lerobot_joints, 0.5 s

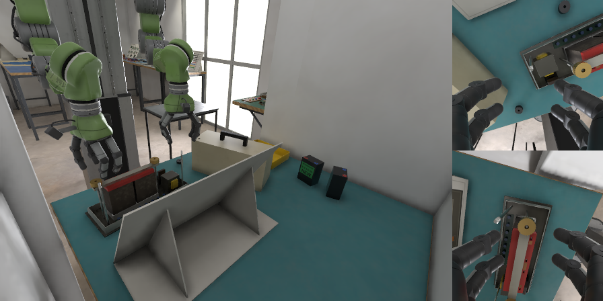R joints 2 -12 55 63 128 136 -70, 489 -216 174, -1 -1 -100, -96 -28 1, 64, tips 18 -40 146, 18 40 147, -18 40 147, -18 -40 147. L joints -21 -12 78 32 138 122 -134, 497 42 196, 1 1 -100, -38 -92 -1, 63, tips 18 40 146, 18 -40 146, -18 -40 146, -18 39 146. Torso joints 829. Base. Camera 1060 -357 494, -59 67 -45, 72 69 7
{"right_j1.pos": 2.4, "right_j2.pos": -12.0, "right_j3.pos": 55.4, "right_j4.pos": 63.2, "right_j5.pos": 128.5, "right_j6.pos": 136.2, "right_j7.pos": -69.7, "right_grip.pos": 51, "right_thumb_x.pos": 18.0, "right_thumb_y.pos": -40.0, "right_thumb_z.pos": 146.2, "right_index_x.pos": 18.4, "right_index_y.pos": 40.0, "right_index_z.pos": 146.7, "right_middle_x.pos": -18.4, "right_middle_y.pos": 39.5, "right_middle_z.pos": 146.6, "right_ring_x.pos": -18.4, "right_ring_y.pos": -39.7, "right_ring_z.pos": 146.5, "left_j1.pos": -20.9, "left_j2.pos": -11.7, "left_j3.pos": 78.4, "left_j4.pos": 32.0, "left_j5.pos": 137.5, "left_j6.pos": 121.7, "left_j7.pos": -133.5, "left_grip.pos": 50, "left_thumb_x.pos": 18.4, "left_thumb_y.pos": 39.6, "left_thumb_z.pos": 146.4, "left_index_x.pos": 18.4, "left_index_y.pos": -39.8, "left_index_z.pos": 146.5, "left_middle_x.pos": -18.4, "left_middle_y.pos": -39.8, "left_middle_z.pos": 146.4, "left_ring_x.pos": -18.4, "left_ring_y.pos": 39.4, "left_ring_z.pos": 146.5, "t1.pos": 829.1, "forward.pos": 0.0, "left.pos": 0.0, "turn_left.pos": 0.0}

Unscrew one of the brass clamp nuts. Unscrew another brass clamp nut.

{"right_j1.pos": 2.2, "right_j2.pos": -11.9, "right_j3.pos": 55.0, "right_j4.pos": 63.4, "right_j5.pos": 128.7, "right_j6.pos": 135.8, "right_j7.pos": -69.2, "right_grip.pos": 51, "right_thumb_x.pos": 18.8, "right_thumb_y.pos": -39.8, "right_thumb_z.pos": 146.1, "right_index_x.pos": 18.4, "right_index_y.pos": 40.2, "right_index_z.pos": 146.8, "right_middle_x.pos": -18.4, "right_middle_y.pos": 38.9, "right_middle_z.pos": 146.5, "right_ring_x.pos": -18.4, "right_ring_y.pos": -40.0, "right_ring_z.pos": 146.6, "left_j1.pos": -31.7, "left_j2.pos": -7.9, "left_j3.pos": 74.9, "left_j4.pos": 28.2, "left_j5.pos": 141.0, "left_j6.pos": 116.7, "left_j7.pos": -136.8, "left_grip.pos": 50, "left_thumb_x.pos": 18.4, "left_thumb_y.pos": 39.8, "left_thumb_z.pos": 145.9, "left_index_x.pos": 18.4, "left_index_y.pos": -40.0, "left_index_z.pos": 146.4, "left_middle_x.pos": -18.4, "left_middle_y.pos": -39.9, "left_middle_z.pos": 146.2, "left_ring_x.pos": -18.4, "left_ring_y.pos": 39.5, "left_ring_z.pos": 146.0, "t1.pos": 830.1, "forward.pos": 0.1, "left.pos": 0.1, "turn_left.pos": 0.0}
